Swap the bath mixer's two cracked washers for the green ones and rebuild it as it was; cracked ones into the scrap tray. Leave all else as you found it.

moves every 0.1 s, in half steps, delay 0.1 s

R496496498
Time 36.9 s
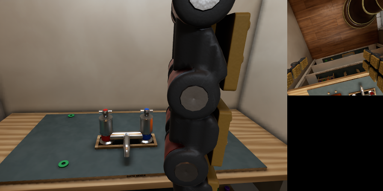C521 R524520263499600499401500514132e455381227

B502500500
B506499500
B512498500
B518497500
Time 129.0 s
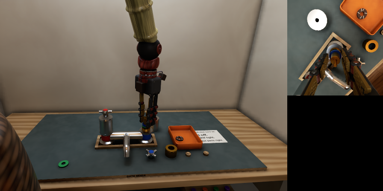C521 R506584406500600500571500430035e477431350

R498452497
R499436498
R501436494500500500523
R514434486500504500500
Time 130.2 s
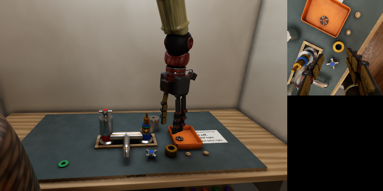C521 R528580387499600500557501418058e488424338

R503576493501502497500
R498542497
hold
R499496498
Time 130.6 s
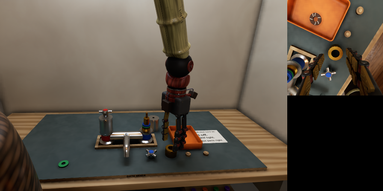C521 R529594385500600500556500417058e493436341

hold
hold
hold
hold
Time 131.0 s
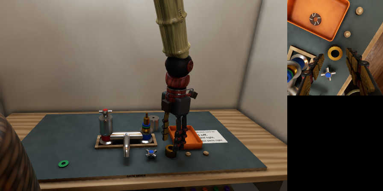C521 R529594385500600500556500417058e493436341

R498498501
hold
hold
hold
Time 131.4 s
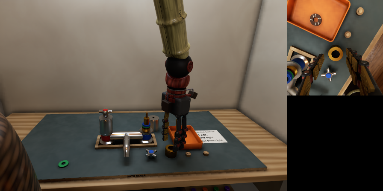C521 R529594386500600500556500417058e493437341

R498516497
R498536497
R498548497
R500542500
R497524499
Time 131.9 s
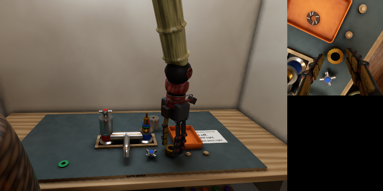C521 R529600385500600500556500417058e494442343

hold
hold
R498496497500500500460
R499498498500500500460
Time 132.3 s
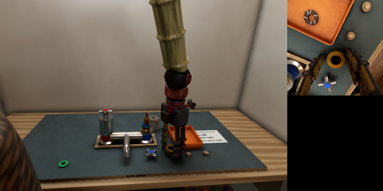C521 R529604386500600500556500417058e495445343

R499498498500500500460
hold
hold
R499494498500500500460
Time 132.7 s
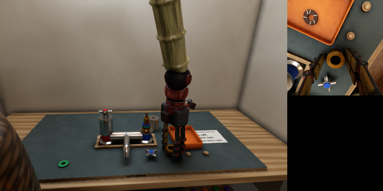C521 R529604386500600500556500417052e495445344

R499494498500500500460
R499494498500500500490
R497496499502500499490
R497496499502500499490
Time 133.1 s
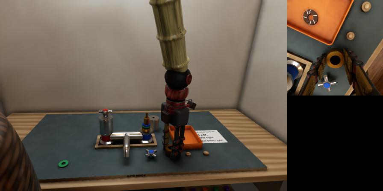C521 R529604386500600500556500417042e495445343

hold
hold
hold
hold
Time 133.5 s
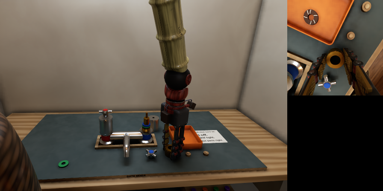C521 R529604386500600500556500417041e495445343

hold
hold
hold
R498494497
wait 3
R497462499
R496428501500498500500
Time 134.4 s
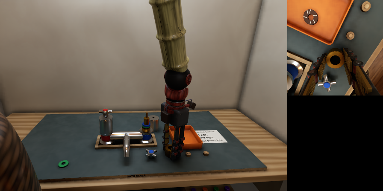C521 R529604385500600500556500417041e495445343

R493394504500496500500
R486386504498494501500
R479380516500490500500
R471384524498488501500
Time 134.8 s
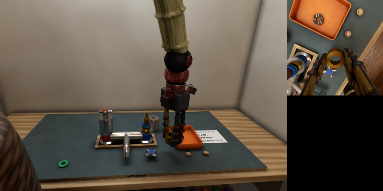C521 R528587386500600501558500418041e491431340

R453398538498484501500
R441414552498482501500
R425444564500478500500
R418472569500478500500
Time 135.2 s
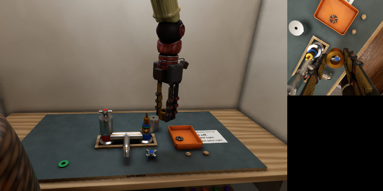C521 R520567393500600500566500425041e481417338

R428514555501480502500
R452538539501486502500
R476554518501492502500
R493554504
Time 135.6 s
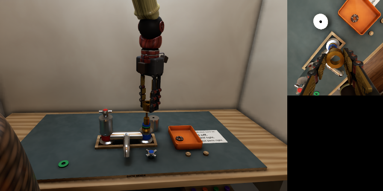C521 R507568405500600499575499434041e474419345

R499552496
R498548494
R499528498
R497508499
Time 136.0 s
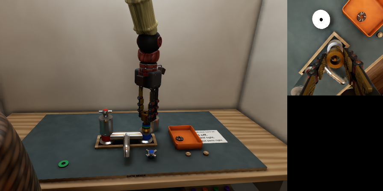C521 R506579405500600500576500435041e476427349

hold
hold
hold
R499498498
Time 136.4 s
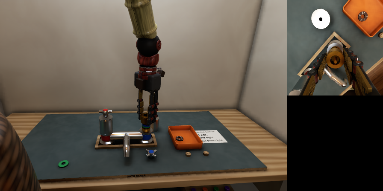C521 R506581406500600500576500435041e476428349

R499502498
R499508498
R499512498
R498516497
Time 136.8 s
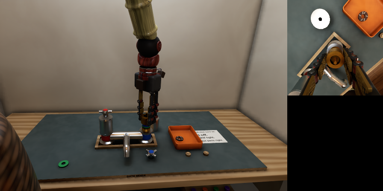C521 R506582406500600500576500435041e476429349

R499516498
R499514498
R497512499
R496506498
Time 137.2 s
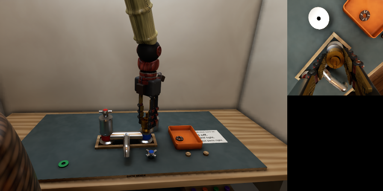C521 R506586406500600500576500435041e477432351

hold
R498496497
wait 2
R498496497500546500500
R498496497501592502500
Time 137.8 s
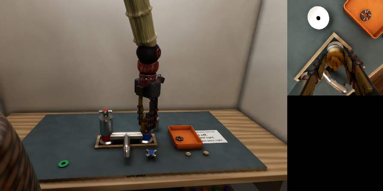C521 R506588406500600500576500435041e477433351

R498496497501620502500
R498496497501620502500
R498498497501620502500
R498498497501620502500
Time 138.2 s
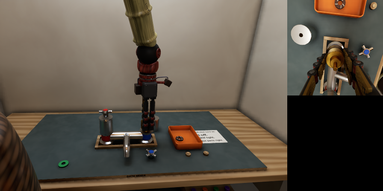C521 R506588406500600500515500401041e477433351

R498498497501622502500
R498498497501622502500
R498498497501622502500
R497496495501620502500
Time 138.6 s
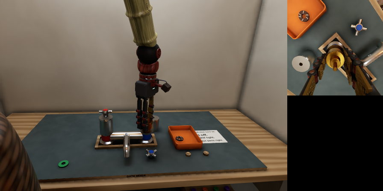C521 R506588406500600500436500423041e477433351

R497496495501620502500
R497496495500622500500
R495496496500622500500
R495496496500620500500
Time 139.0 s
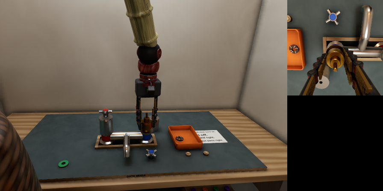C521 R507588406500600500400500496041e477433351

R495496496501620502500
R495496496501620502500
R496496498499622503500
R496496498499622503500
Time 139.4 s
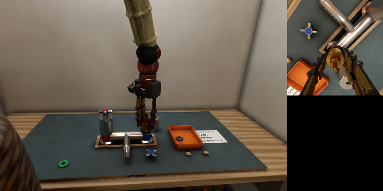C521 R507588406501600500430500571041e477433351

R496496498501622502500
R496496498501620502500
R496496498501620502500
R496496498503620501500
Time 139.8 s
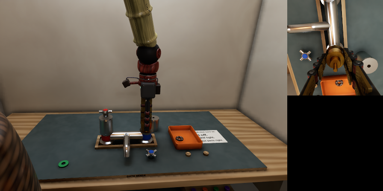C521 R507588406500600499506501600041e477433351

R496496498503620501500
R496496498503622501500
R496496498503622501500
R496496498503622501500
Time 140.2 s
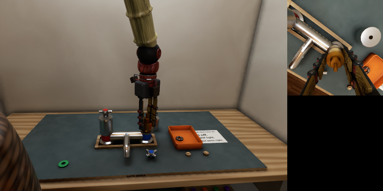C521 R506588406500600499578500562041e477433351

R496496498501620502500
R497498499500612500512
R497498499500574500500
R498498497500532500500
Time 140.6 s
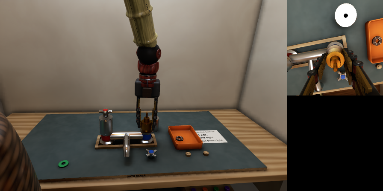C521 R506588406500600500599500485041e477433351

hold
hold
hold
hold
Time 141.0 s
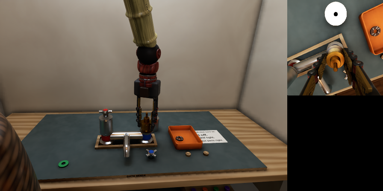C521 R506588406500600500596500471042e477434351

hold
hold
hold
R497496499500454500500
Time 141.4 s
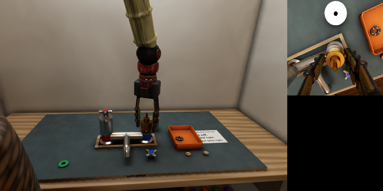C521 R506588405500600500596500472054e477434351

R497496499500408500500
R497496499502380499500
R499496498502380499500
R499494498500380500500
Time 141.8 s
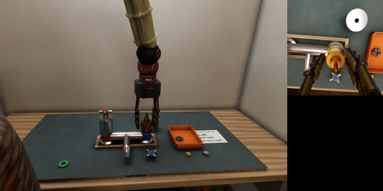C521 R506588406500600500595500532054e477434351

R499494498499380498500
R497496499499378498500
R496496498499378498500
R498496497500380500500
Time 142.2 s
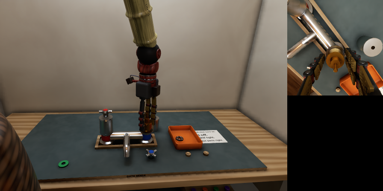C521 R506588406500600500540500592054e477434351

R498496497500380500500
R498496497500380500500
R497496499502380499500
R497496499502380499500
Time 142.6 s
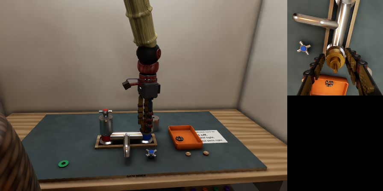C521 R506588406500600500459500591054e477434351

R499496498499378498500
R499496498499378498500
R499496498499380498500
R498496497500380500500
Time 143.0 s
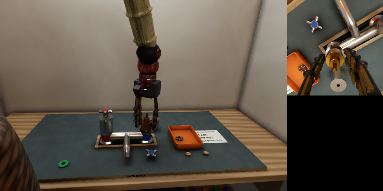C521 R506588406500600500405500530054e477434351

R496496498502380499500
R497496499502380499500
R497496499501380497500
R499496498499378498500
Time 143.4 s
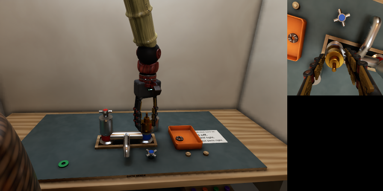C521 R506588406500600500414500450054e477433351

R498496497499378498500
R499496498500380500500
R497496499500380500500
R497496499502380499500
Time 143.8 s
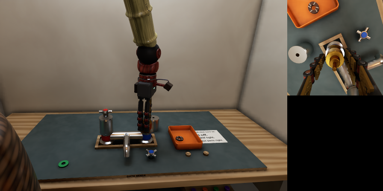C521 R506588406500600500480500402054e477433351

R496496498502380499500
R498496497501380497500
R498496497499386498500
R499496498500426500500
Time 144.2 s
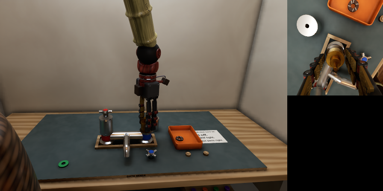C521 R506588406500600500566500425054e477433351

R497496499500470500500
hold
R496496498500500500460
R499496498500500500460
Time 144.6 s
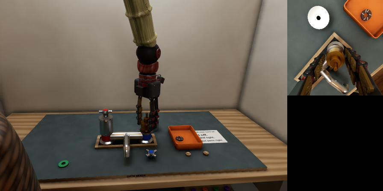C521 R506588406500600500576500435054e477433351

R499496498500500500460
hold
hold
hold
hold
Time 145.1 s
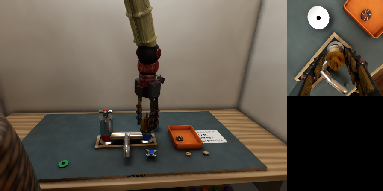C521 R506588406500600500576500435054e477434351

hold
R499496498500500500460
R499496498500500500460
R497496499502500499490
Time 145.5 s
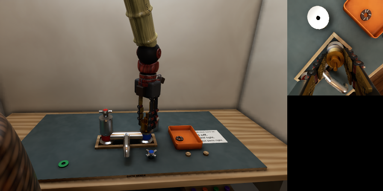C521 R506588406500600500576500435042e477434351

R497496499502500499490
R497496499500500500490
hold
R497496499500508500500
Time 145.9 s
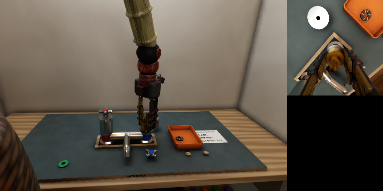C521 R506588406500600500576500435041e477433351

R497496499500546500500
R497496499500590500500
R497496499500616500500
R496496498501620502500
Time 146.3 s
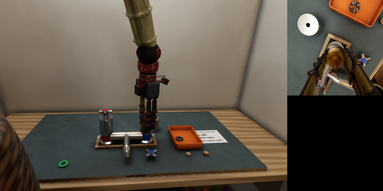C521 R506588406500600500544500410041e477434351

R496496498501620502500
R496496498501620502500
R496496498501622502500
R496496498501622502500
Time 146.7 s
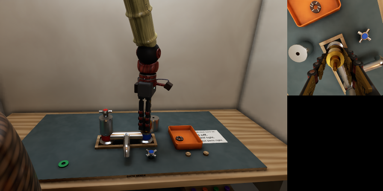C521 R506588406500600500463500407041e477433351

R496496498501622502500
R495496496501620502500
R495496496501620502500
R495496496501622502500
